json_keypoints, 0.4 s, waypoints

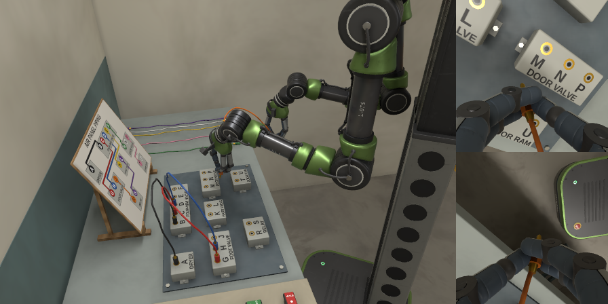R 398 -130 104, 1 5 -100, -100 9 -1, 0, tips 0 -10 144, 12 -1 143, -12 14 147. L 503 171 120, 15 -7 -99, 87 -46 17, 0, tips 0 8 145, 12 0 143, -12 -15 147. Base. Camera 16 1042 822, 39 -75 -54, -90 -43 -6
{"right": {"points": [397.0, -136.8, 223.3, 408.3, -131.1, 103.6, 388.4, -129.4, 103.5], "thumb": [0.0, -10.0, 144.3], "index": [11.5, -1.3, 143.3], "middle": [-11.5, 13.7, 146.8]}, "left": {"points": [484.8, 179.8, 238.3, 511.6, 166.1, 121.7, 494.3, 175.4, 118.4], "thumb": [0.0, 8.1, 144.8], "index": [11.5, 0.4, 143.3], "middle": [-11.5, -15.5, 147.4]}, "base": [0.0, 0.0, 0.000]}

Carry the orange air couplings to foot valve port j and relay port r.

{"right": {"points": [397.9, -138.1, 223.3, 409.1, -132.3, 103.6, 389.2, -130.6, 103.4], "thumb": [0.0, -1.6, 141.0], "index": [11.5, -3.6, 141.8], "middle": [-11.5, -0.3, 140.8]}, "left": {"points": [485.3, 178.5, 238.4, 512.0, 165.0, 121.7, 494.6, 174.2, 118.4], "thumb": [0.0, 0.3, 141.6], "index": [11.5, 1.9, 143.3], "middle": [-11.5, 2.1, 140.3]}, "base": [40.1, -49.4, 0.243]}
